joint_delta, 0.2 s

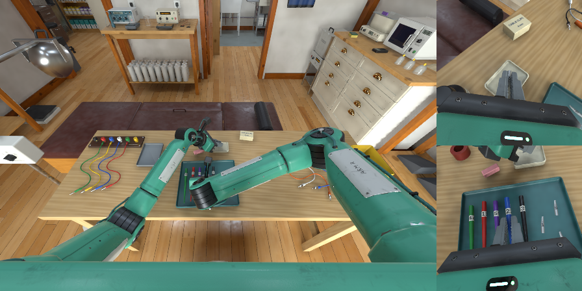R joints 71 10 -112 110 -160 88 110, 505 54 35, 69 5 -72, 7 -100 0, 8. L joints 31 8 -29 81 -132 63 -35, 696 -4 36, 38 -65 -65, -86 -51 0, 6. Torso joints 721. Camera 135 0 659, 66 0 -75, 0 -100 0

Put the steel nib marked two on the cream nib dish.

R491499494485490488500492 L498496497483499485490494
